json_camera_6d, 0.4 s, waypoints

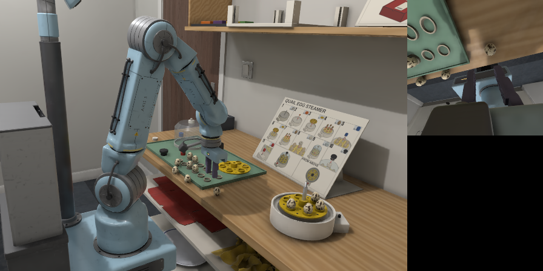R 19 116 1092, -4 96 29, 47 27 -84, 32. Base. Camera 514, 4 -95 -30
{"arm": {"position": [0.019, 0.116, 1.092], "rotation": [0.880, -0.108, 0.463, 0.475, 0.273, -0.837], "gripper": 0.032}, "base": [0.000, 0.000, 0.000]}

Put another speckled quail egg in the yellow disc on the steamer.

{"arm": {"position": [-0.064, 0.116, 1.172], "rotation": [0.894, -0.093, 0.439, 0.446, 0.283, -0.849], "gripper": 0.032}, "base": [0.000, 0.000, 0.000]}
